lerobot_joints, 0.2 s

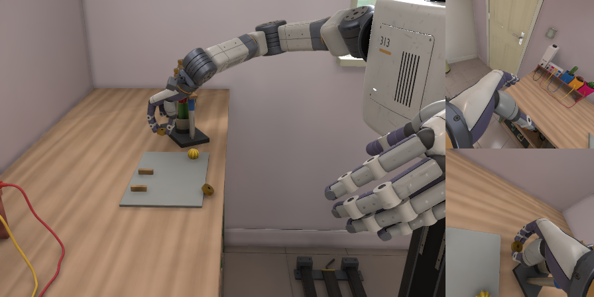R joints 57 71 -67 110 37 -79 85, 544 -426 68, 6 -3 -100, 75 -66 6, 23, tips 15 28 124, 23 66 125, 6 66 126, -10 42 57, -22 41 51. L joints 12 50 40 138 65 -98 81, 431 368 325, 53 -58 -62, -73 -68 1, 96, tips 15 12 123, 21 -106 124, 4 -106 125, -13 -107 122, -28 -104 102. Torso joints 668. Base. Camera 650 683 513, -22 -88 -42, -97 25 0
{"right_j1.pos": 56.5, "right_j2.pos": 71.3, "right_j3.pos": -66.6, "right_j4.pos": 110.4, "right_j5.pos": 37.0, "right_j6.pos": -78.6, "right_j7.pos": 84.9, "right_grip.pos": 24, "right_thumb_x.pos": 15.3, "right_thumb_y.pos": 27.8, "right_thumb_z.pos": 124.5, "right_index_x.pos": 23.5, "right_index_y.pos": 65.6, "right_index_z.pos": 125.4, "right_middle_x.pos": 6.5, "right_middle_y.pos": 65.7, "right_middle_z.pos": 125.5, "right_ring_x.pos": -10.1, "right_ring_y.pos": 41.7, "right_ring_z.pos": 56.6, "right_little_x.pos": -21.7, "right_little_y.pos": 41.3, "right_little_z.pos": 51.3, "left_j1.pos": 11.7, "left_j2.pos": 50.2, "left_j3.pos": 40.3, "left_j4.pos": 138.2, "left_j5.pos": 65.1, "left_j6.pos": -98.2, "left_j7.pos": 81.2, "left_grip.pos": 100, "left_thumb_x.pos": 15.0, "left_thumb_y.pos": 12.0, "left_thumb_z.pos": 123.1, "left_index_x.pos": 21.1, "left_index_y.pos": -105.7, "left_index_z.pos": 124.2, "left_middle_x.pos": 4.0, "left_middle_y.pos": -106.2, "left_middle_z.pos": 125.3, "left_ring_x.pos": -12.6, "left_ring_y.pos": -106.9, "left_ring_z.pos": 121.5, "left_little_x.pos": -28.2, "left_little_y.pos": -104.4, "left_little_z.pos": 102.2, "t1.pos": 668.0, "forward.pos": 0.0, "left.pos": 0.0, "turn_left.pos": 0.0}

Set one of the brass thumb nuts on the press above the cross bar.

{"right_j1.pos": 56.7, "right_j2.pos": 76.8, "right_j3.pos": -65.6, "right_j4.pos": 114.1, "right_j5.pos": 35.7, "right_j6.pos": -70.4, "right_j7.pos": 78.0, "right_grip.pos": 8, "right_thumb_x.pos": 17.2, "right_thumb_y.pos": 44.6, "right_thumb_z.pos": 119.5, "right_index_x.pos": 22.5, "right_index_y.pos": 58.5, "right_index_z.pos": 123.8, "right_middle_x.pos": 5.5, "right_middle_y.pos": 55.7, "right_middle_z.pos": 121.5, "right_ring_x.pos": -10.1, "right_ring_y.pos": 42.7, "right_ring_z.pos": 55.6, "right_little_x.pos": -21.5, "right_little_y.pos": 41.7, "right_little_z.pos": 50.7, "left_j1.pos": 11.7, "left_j2.pos": 50.2, "left_j3.pos": 40.4, "left_j4.pos": 138.2, "left_j5.pos": 65.1, "left_j6.pos": -98.3, "left_j7.pos": 81.2, "left_grip.pos": 100, "left_thumb_x.pos": 15.0, "left_thumb_y.pos": 12.0, "left_thumb_z.pos": 123.1, "left_index_x.pos": 21.1, "left_index_y.pos": -105.6, "left_index_z.pos": 124.2, "left_middle_x.pos": 4.0, "left_middle_y.pos": -106.2, "left_middle_z.pos": 125.3, "left_ring_x.pos": -12.6, "left_ring_y.pos": -106.9, "left_ring_z.pos": 121.5, "left_little_x.pos": -28.2, "left_little_y.pos": -104.3, "left_little_z.pos": 102.2, "t1.pos": 668.0, "forward.pos": 0.0, "left.pos": -0.1, "turn_left.pos": 0.0}
